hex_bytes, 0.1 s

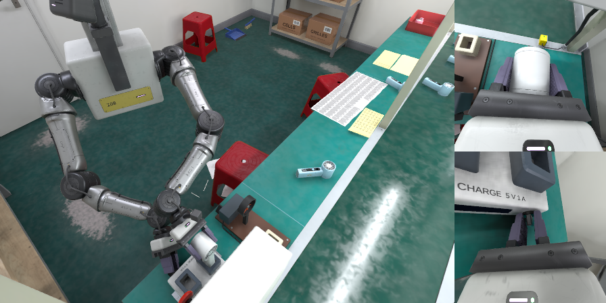R -194 901 265, 27 45 -85, -47 -71 -53, 16. L -72 760 282, 66 47 -58, -66 0 -75, 56. Base. Camera 932, 0 75 66, 100 1 0

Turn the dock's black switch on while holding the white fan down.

800800800800800800FEF80080080080080080080E800800800
